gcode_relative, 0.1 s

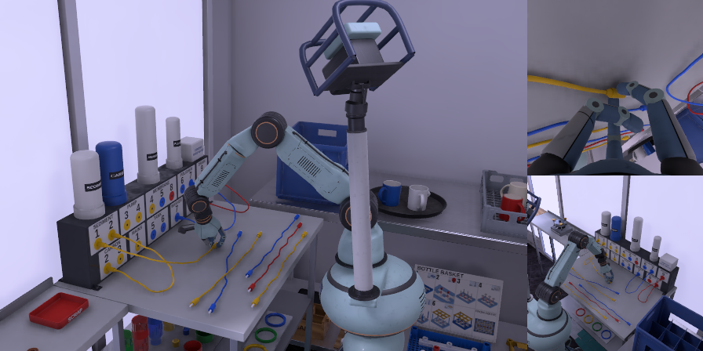R 494 -22 14, -2 -47 -88, -4 -88 47, 20, tips 0 28 103, 12 4 146, -12 4 146. Base. Camera -283 1545 889, 33 -88 -33, -93 -36 2

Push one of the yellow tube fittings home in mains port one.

G91 G1 X0.0 Y0.0 Z0.0 A0.0 B0.0 C0.0 S3.8
M100 (index) -1.6 -0.5 -1.8
M100 (middle) 1.5 0.4 -0.8
